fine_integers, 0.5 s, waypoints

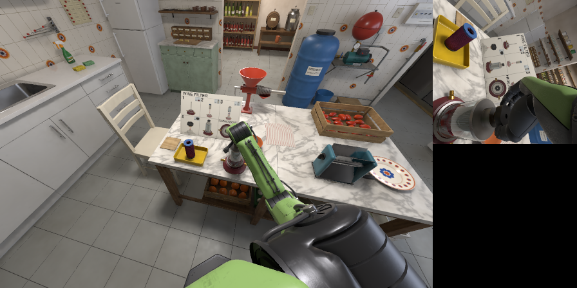R 549 -367 1022, 3 -50 -87, 100 3 1, 35, tips 14 21 124, 24 71 125, 6 71 124, -10 40 63. Base. Camera 121 -35 1566, 61 -30 -74, -44 -90 0
54851,-36667,102175,18950,19470,-4901,3535,1428,2089,12412,2380,7139,12486,608,7109,12419,-975,4000,6311,0,0,0

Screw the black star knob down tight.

54828,-36877,102317,30054,9782,1697,2008,1668,3812,12042,2287,6403,12331,603,6427,12267,-977,4022,5945,-1,-2,2
